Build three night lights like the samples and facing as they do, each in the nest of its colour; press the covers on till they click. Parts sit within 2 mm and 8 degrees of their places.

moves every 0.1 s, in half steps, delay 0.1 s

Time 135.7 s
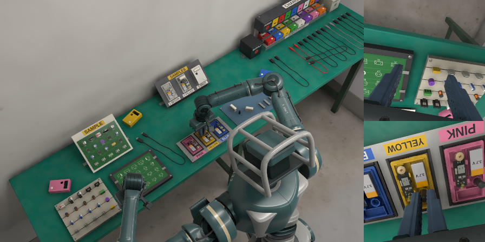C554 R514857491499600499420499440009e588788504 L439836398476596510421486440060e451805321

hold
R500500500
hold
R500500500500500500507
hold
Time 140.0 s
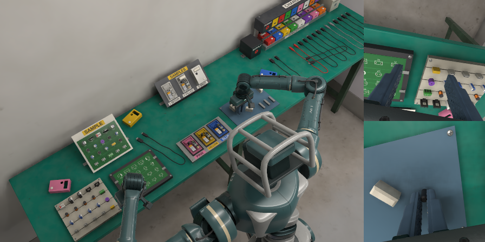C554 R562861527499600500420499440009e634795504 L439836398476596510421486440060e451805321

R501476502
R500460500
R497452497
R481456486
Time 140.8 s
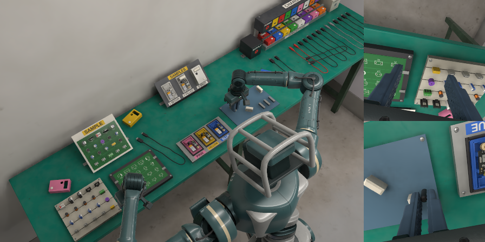C554 R548848516499600500420499440009e625788505 L439836398476596510421486440060e451805321

R408500433e414482509
R417504440e421484504
R433508451e433492501
R454512465e454500500
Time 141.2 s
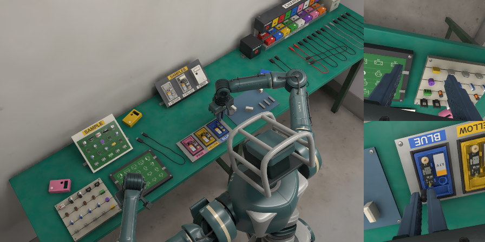C554 R533849505499600500420499440009e608785506 L439836398476596510421486440060e451805321

R473514479e472504501
R490510491e492504501
R497504499e498502501
Re500500500
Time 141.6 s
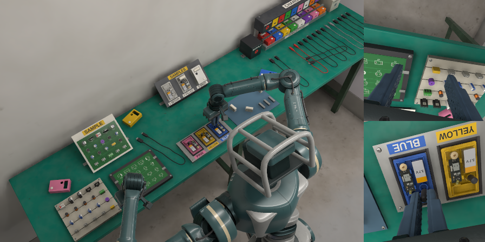C554 R530851502499600500420499440009e605786507 L439836398476596510421486440060e451805321

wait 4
R501500502
hold
hold
hold
R500506500
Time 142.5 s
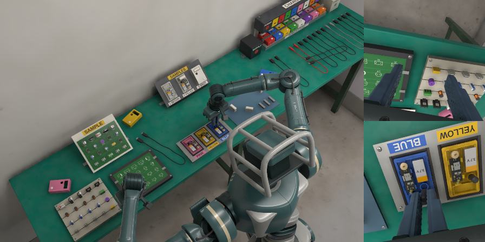C554 R530851503499600500420499440009e605786507 L439836398476596510421486440060e451805321

R500514500
R500522500499498498500
R500526500
R500522500499500498500
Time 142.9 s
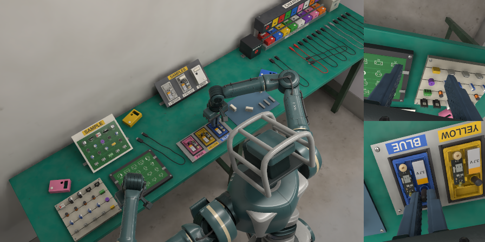C554 R530856503500600499420499440009e604788507 L439836398476596510421486440060e451805321

R500518500
hold
hold
hold
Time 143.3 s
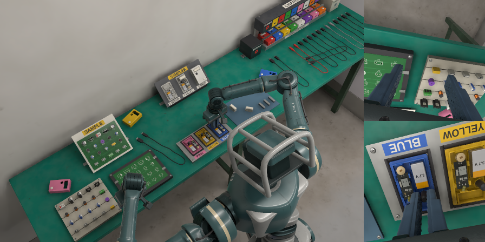C554 R530857503500600499420500440009e604789507 L439836398476596510421486440060e451805321

R500500500500500500506
hold
hold
hold
hold
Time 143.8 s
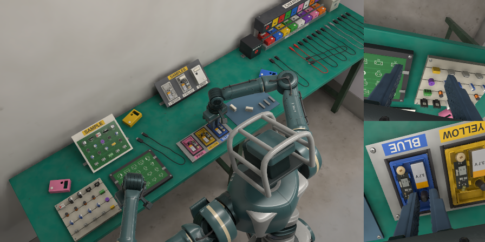C554 R530857503500600499420500440015e604789507 L439836398476596510421486440060e451805321

hold
R500486500
R503472501
R512464508500504500500
R529466518500514500531
R557474536500532500500e561488495
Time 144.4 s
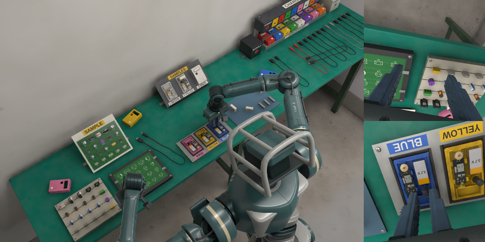C554 R533851504500600499418500443015e607787507 L439836398476596510421486440060e451805321

R583484551500548500500e582494493
R599492562500556500500e600506490
R605498566500558500500e598514486
R610506568500558500500e596520480
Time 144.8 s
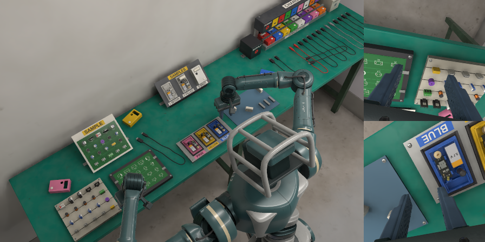C554 R549849515499600499404499472046e626787505 L439836398476596510421486440060e451805321

R607510567502556499500e588524477
R595522559502552499500e571526478
R575530548502542499500e551524482
R548534531500528500500e530518489
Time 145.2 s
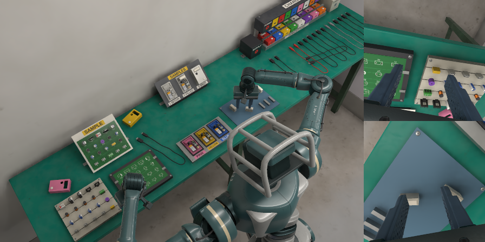C554 R572853529499600500401499514046e642793500 L439836398476596510421486440060e451805321

R524530516500516500500
R509518505502508499500
hold
hold
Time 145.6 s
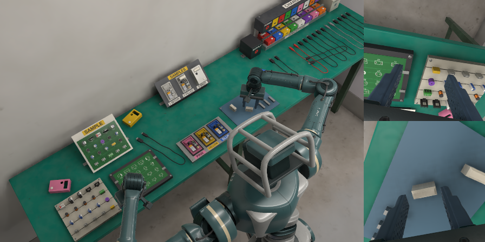C554 R575857531499600501402499522046e644794500 L439836398476596510421486440060e451805321

hold
hold
R497500499
hold
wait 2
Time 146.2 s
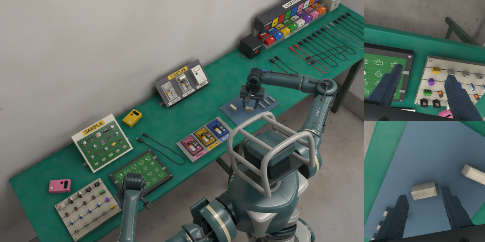C554 R575857531499600501402499522046e643794500 L439836398476596510421486440060e451805321

R500508500
R500518500497500499500
R500522500
R500520500
R500512500
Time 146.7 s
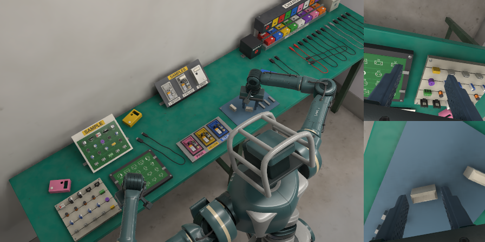C554 R574860531499600499402499522046e643795500 L439836398476596510421486440060e451805321

hold
hold
hold
R500500500500500500487
hold
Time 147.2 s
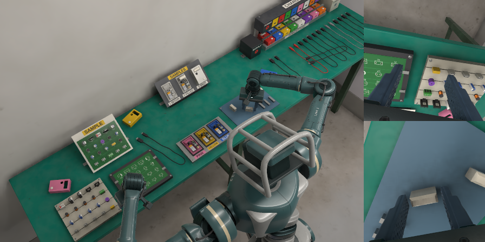C554 R574861531499600500402499522046e643795501 L439836398476596510421486440060e451805321

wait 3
R500500500500500500497
hold
hold
R500488500
R497472499
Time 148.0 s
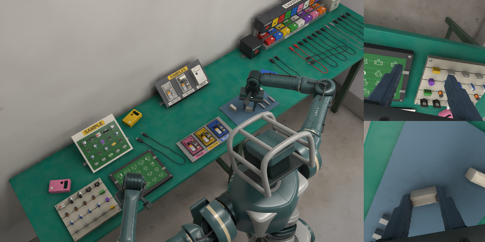C554 R575861531499600499402499522035e643795500 L439836398476596510421486440060e451805321

R491448495500496500500
R479432487500490500500
R448434470500482500500
R418448452500476500500e444462516
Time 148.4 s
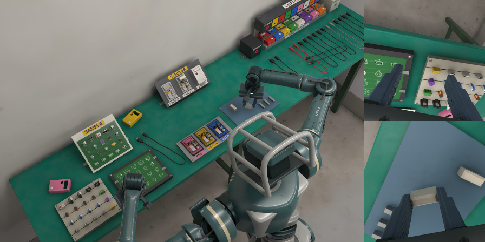C554 R572850529499600500402499517035e640791501 L439836398476596510421486440060e451805321

R401464442500468500500e425460519
R397474438500464500500e417468519
R393486435500464500500e409474515
R392492436500466500500e403478512
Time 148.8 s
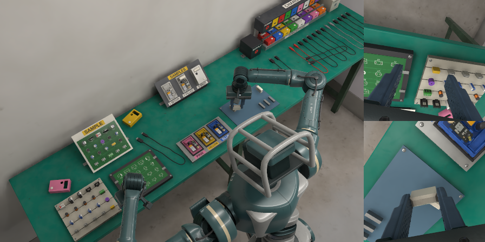C554 R551843517500600500400500494035e623784505 L439836398475596510421486440060e451805321

R394496437498468501500e400482506
R393498435498468501500e395486499
R393502435500468500500e395492493
R392504436500464500500e392498488
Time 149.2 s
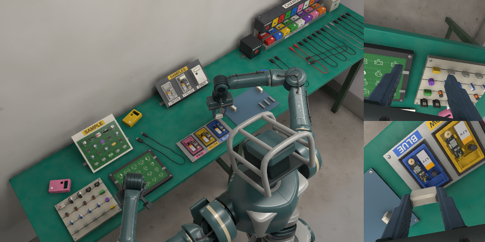C554 R526842501500600499405500468035e601781505 L439836398476596510421486440060e451805321

R394506437501460502500e394502481
R400510439499460503500e398508475
R411516445498470501500
R424522454500482500500
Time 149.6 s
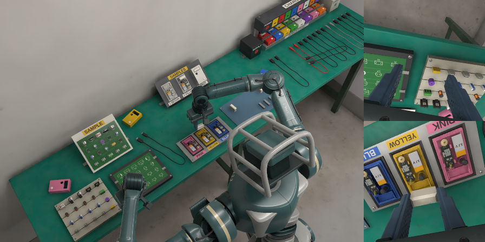C554 R505844488501600499417500444035e579783500 L439836398476596510421486440060e451805321

R451524471501490502500
R475522487501494502500
R491514495
R497506499
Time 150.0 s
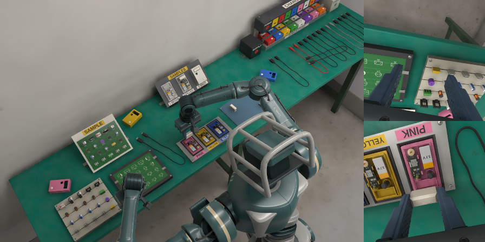C554 R498849484500600499420500440035e572786497 L439836398475596510421486440060e451805321

hold
hold
R500500500
R500502500500498500500
R500506500
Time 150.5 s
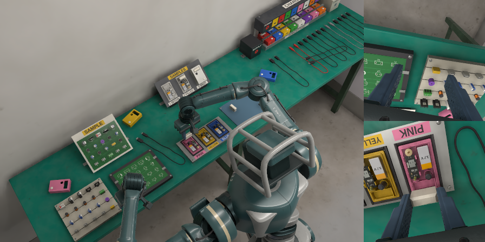C554 R498849484500600499420500440035e572786497 L439836398476596510421486440060e451805321

R500514500
R500520500
R500526500
R500528500
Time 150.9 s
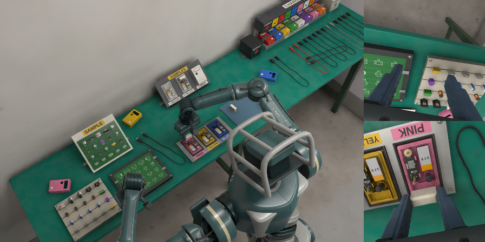C554 R498854484500600499420500440035e571788498 L439836398476596510421486440060e451805321

R500526500
R500522500e498506501
R500518500e500502500
R500510500
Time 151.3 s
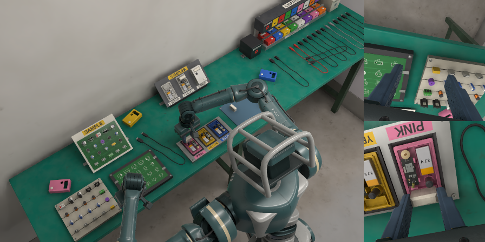C554 R498858484500600499420499440035e571790498 L439836398476596510421486440060e451805321

hold
hold
R500500500500500500507
hold
hold
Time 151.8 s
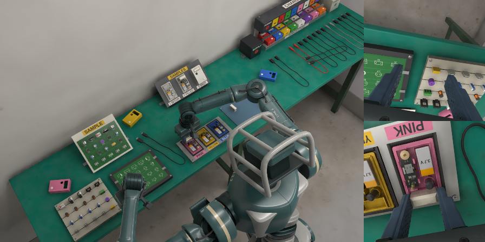C554 R498858484500600499420499440041e571790498 L439836398476596510421486440060e451805321

hold
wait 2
R500488500
R503476501500502500500
R507464506500506500500
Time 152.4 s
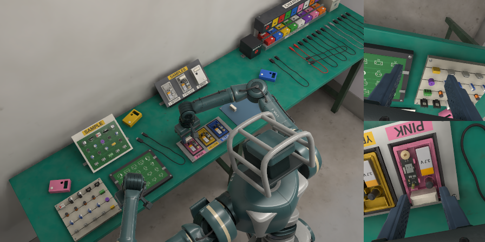C554 R498856484500600499420500440042e571789498 L439836398476596510421486440060e451805321

R514460513500512500504
R532464530500520500500
R552474545500528500500e556480519
R566484557500544500500e569482523
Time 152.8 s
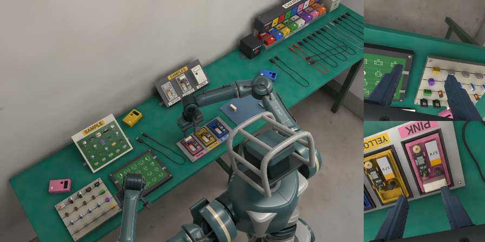C554 R506848492500600499411499454046e579785500 L439836398476596510421486440060e451805321

R569490559500562500500e572486521
R577496567500572500500e580490520
R586498572500570500500e586494517
R589498575500564500500e586498513
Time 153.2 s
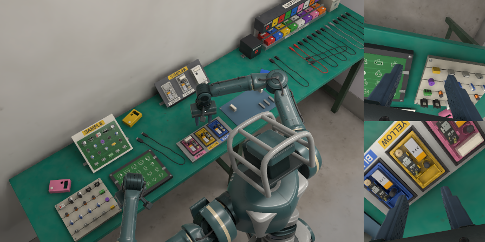C554 R523847506499600499400499502046e596782505 L439836398476596510421486440060e451805321

R589502575499562498500e585502509
R589506575499564498500e580506505
R586508574502564499500e574508501
R581512572502566499500e566508497
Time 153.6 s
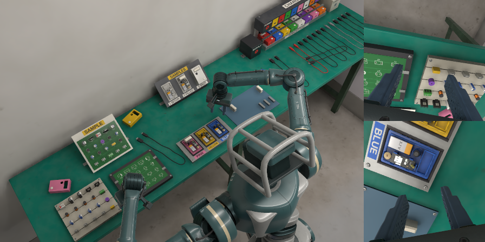C554 R541848522498600500411499546046e613784506 L439836398476596510421486440060e451805321

R573516562502562499500
R563528556502550499500
R552536545500534500500
R534536529499522498500
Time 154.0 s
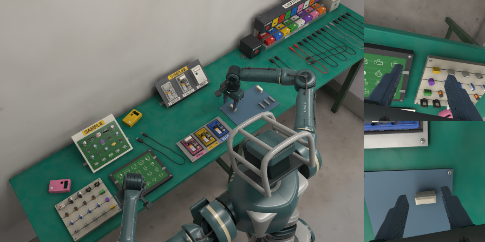C554 R554854532498600500431499573046e623787505 L439836398476596510421486440060e451805321

R516528513500514500500
R503514503502508499500
R500506500
hold
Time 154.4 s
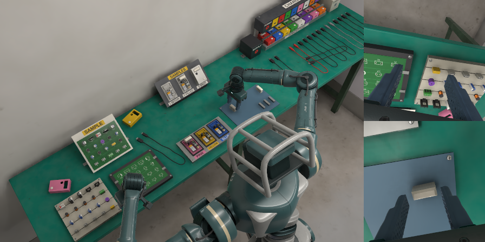C554 R555857533499600500435499576046e624789506 L439836398476596510421486440060e451805321

hold
R500508500
R500516500500498500500
R500520500
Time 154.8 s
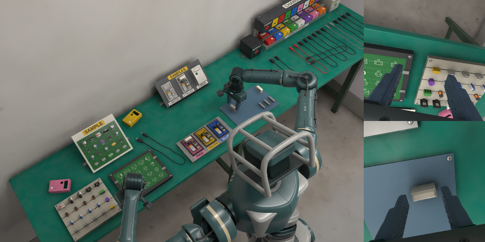C554 R554859533499600500435499576046e623789506 L439836398476596510421486440060e451805321

R500518500
R500512500
hold
hold
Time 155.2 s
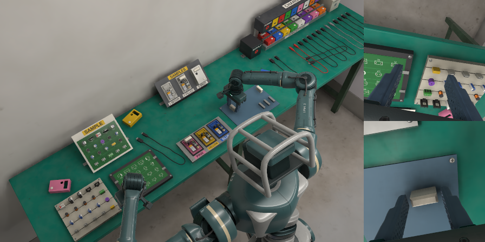C554 R554861533499600500435499576046e623790506 L439836398476596510421486440060e451805321

hold
R500500500500500500487
hold
hold
hold
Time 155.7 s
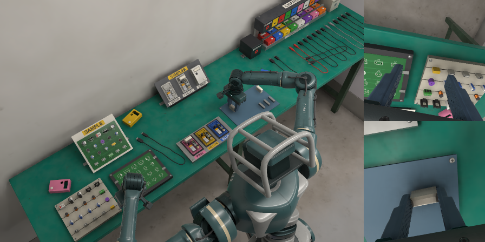C554 R554861533499600500435499576035e623790506 L439836398476596510421486440060e451805321

hold
R500500500500500500497
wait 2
R500490500
R500476500500498500500
R496454495500490500500e502480495
R489440490500478500500e497470493
R469440474500464500500
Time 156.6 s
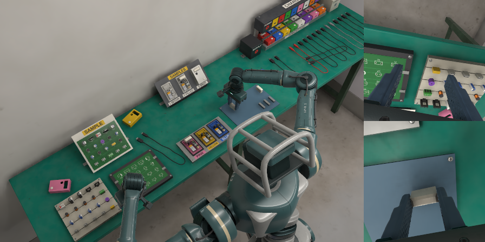C554 R554853532499600500429499571035e623787505 L439836399476596510421486440060e451805321

R454456459500452500500
R443470448500442500500
R439480444500434500500
R429488437497430499500
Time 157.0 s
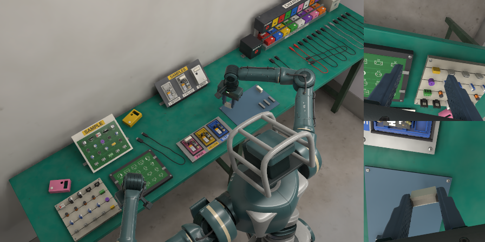C554 R544846524499600501410499543035e616783505 L439836398476596510421486440060e451805321

R422494431497428499500e433490501
R425498432500428500500e434492498
R428500435501428502500e435494495
R438502442501428502500e439502496
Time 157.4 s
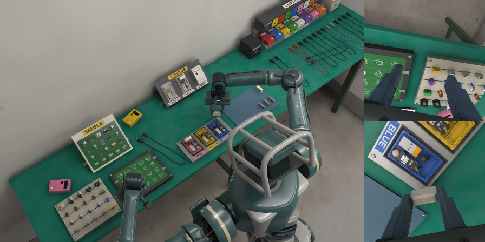C554 R527845508499600500401499486035e602782505 L439836398476596510421486440060e451805321

R444504450498430501500e446504495
R450508454498442501500
R454512459500458500500
R467516469500472500500
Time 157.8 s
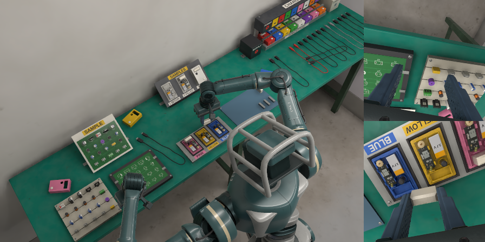C554 R516847498499600500416499446035e591783504 L439836398476596510421486440060e451805321

R479516483501482502500
R492512492
hold
R500500500500500500500
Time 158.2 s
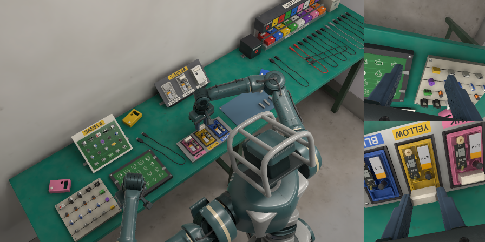C554 R514849496499600500420499439035e589785504 L439836398476596510421486440060e451805321

hold
hold
R499506503
R499514503
R501522502499502498500
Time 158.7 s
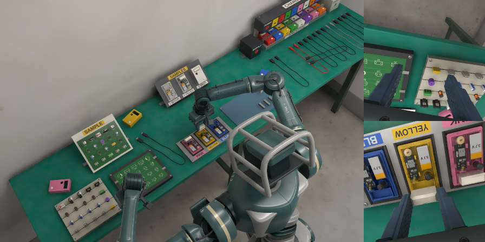C554 R514851496499600500420499440035e588785504 L439836398476596510421486440060e451805321

R501526502
R501526502
R501524502
R500518500
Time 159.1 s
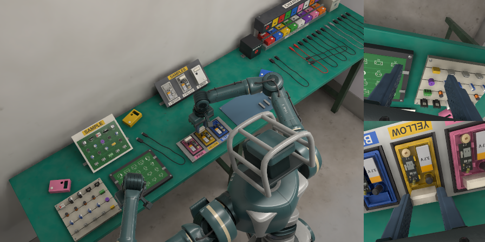C554 R514856496500600500420500440035e588788504 L439836398476596510421486440060e451805321

R500514500
R500512500
hold
hold
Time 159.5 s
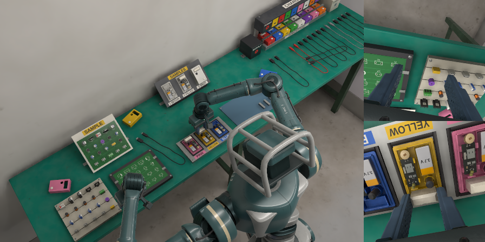C554 R514857496500600500420500440035e587789505 L439836398476596510421486440060e451805321

R500500500500500500507
hold
hold
hold
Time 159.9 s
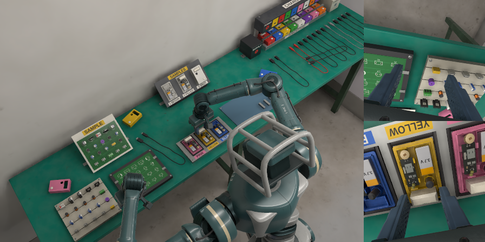C554 R514857496500600500420500440042e587789505 L439836398476596510421486440060e451805321

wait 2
R500486500
R501472502e502480495
R512460512500508500500
R528456525499516498504
R555460546500524500500
